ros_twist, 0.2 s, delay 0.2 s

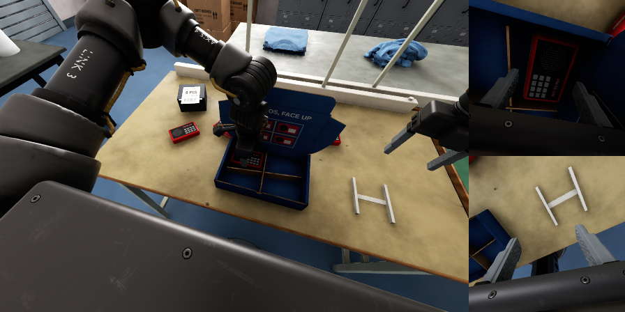R 443 -307 223, -1 0 -100, -25 -97 0, 77. L 453 75 66, 13 0 -99, 99 3 13, 76. Base. Head 17 56. Camera 119 20 547, 53 16 -83, 29 -96 0

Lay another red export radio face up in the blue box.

right_twist: {linear: {x: 0.194, y: 0.092, z: -0.100}, angular: {x: -0.03, y: 0.00, z: -1.06}}
right_gripper: {position: 0.085}
left_twist: {linear: {x: -0.060, y: 0.221, z: 0.056}, angular: {x: 0.01, y: 0.11, z: -0.36}}
left_gripper: {position: 0.072}
cmd_vel: {linear: {x: 0.000, y: 0.000}, angular: {z: 0.00}}
head: {pan: 0.00, tilt: 0.00}
